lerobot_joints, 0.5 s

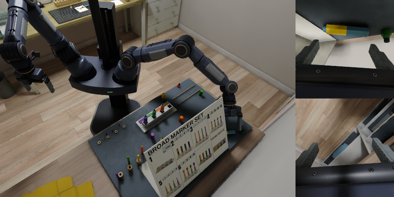R joints -29 8 -16 100 -18 78 18, 390 -199 1078, 0 0 -100, 0 100 0, 110. L joints 67 42 0 57 44 45 -86, 421 769 906, 69 15 -71, -20 98 0, 102. Torso joints 494. Base. Camera 905 366 1726, -62 -4 -78, -9 100 2
{"right_j1.pos": -29.0, "right_j2.pos": 7.6, "right_j3.pos": -15.5, "right_j4.pos": 100.5, "right_j5.pos": -17.9, "right_j6.pos": 77.7, "right_j7.pos": 18.2, "right_grip.pos": 100, "left_j1.pos": 67.3, "left_j2.pos": 42.4, "left_j3.pos": -0.4, "left_j4.pos": 56.6, "left_j5.pos": 44.4, "left_j6.pos": 45.3, "left_j7.pos": -86.1, "left_grip.pos": 93, "t1.pos": 494.4, "forward.pos": 0.0, "left.pos": 0.0, "turn_left.pos": 0.0}

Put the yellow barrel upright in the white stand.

{"right_j1.pos": -29.0, "right_j2.pos": 7.6, "right_j3.pos": -15.5, "right_j4.pos": 100.5, "right_j5.pos": -17.9, "right_j6.pos": 77.7, "right_j7.pos": 18.2, "right_grip.pos": 100, "left_j1.pos": 68.3, "left_j2.pos": 45.4, "left_j3.pos": 1.0, "left_j4.pos": 57.0, "left_j5.pos": 45.7, "left_j6.pos": 42.5, "left_j7.pos": -88.9, "left_grip.pos": 93, "t1.pos": 494.5, "forward.pos": 0.1, "left.pos": -0.1, "turn_left.pos": 0.0}
